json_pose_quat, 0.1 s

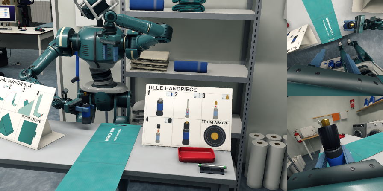R 465 50 122, 29 96 0, 96 -29 0, 42. L 401 153 381, 0 0 -100, -54 -84 0, 62. Base. Camera 2029 553 745, -94 -13 -32, -14 99 1
{"right": {"position": [0.465, 0.050, 0.122], "rotation": [0.422, -0.567, -0.421, -0.569], "gripper": 0.042}, "left": {"position": [0.401, 0.153, 0.381], "rotation": [0.001, 0.960, -0.281, -0.001], "gripper": 0.062}, "base": [0.000, 0.000, 0.000]}

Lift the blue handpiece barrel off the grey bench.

{"right": {"position": [0.465, 0.051, 0.146], "rotation": [0.423, -0.565, -0.421, -0.569], "gripper": 0.032}}
